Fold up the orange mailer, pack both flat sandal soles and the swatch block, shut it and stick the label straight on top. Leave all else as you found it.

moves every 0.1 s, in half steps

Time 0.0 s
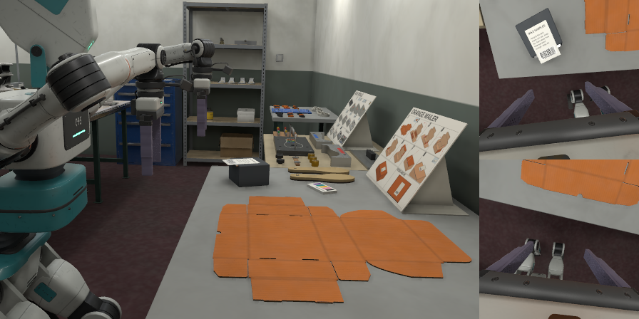C513 R447568518500600500504500400128e431512445 L470561613500600500504500400128e408506653

hold
B500500494
B500500479
L501500499 B500500465
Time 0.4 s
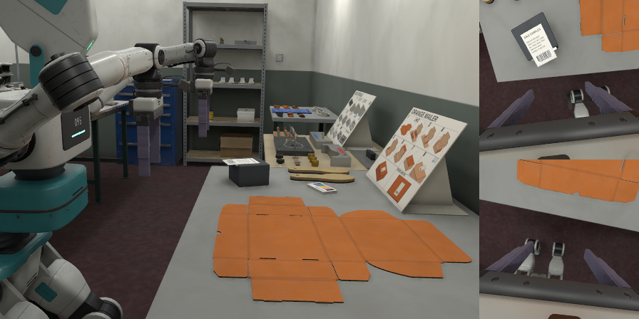C513 R446568514500600500499500400128e428512443 L473561608500600500500500400128e411506652

R500500497 B500500460
B500500468
B501500485
R500500503 B507500498
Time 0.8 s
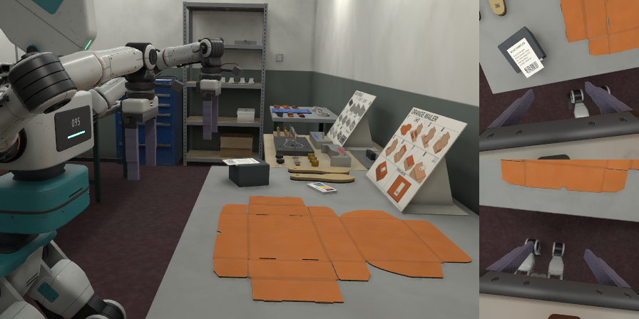C513 R444568507500600500492500400128e419512437 L479560599500600500492500400128e422506646

B519500503
B533500503
L503502500 B545500503
B553500503
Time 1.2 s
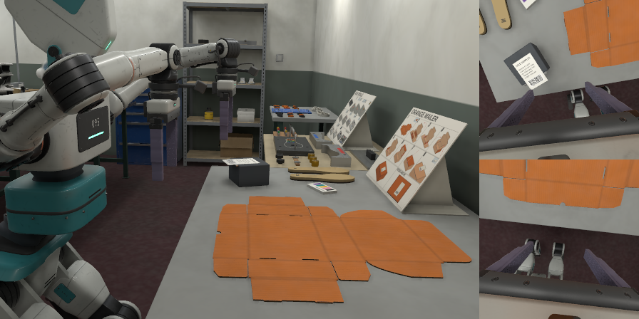C513 R460568507500600500493500400128e433512436 L494560599500600500493500400128e434506646

B558500504
B560500504
B558501504
B552501503
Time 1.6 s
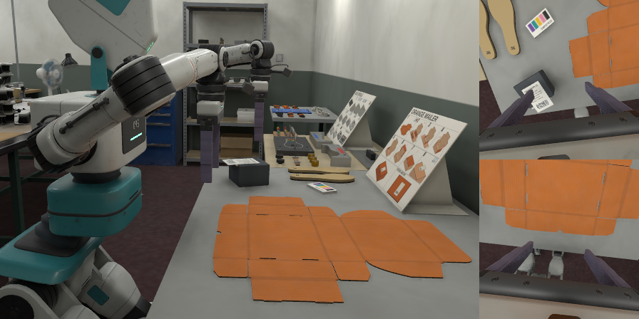C513 R487568506500600500494500400128e461512435 L520561598500600500494500400128e459506645

B543500503
B532500502
B520500501
hold
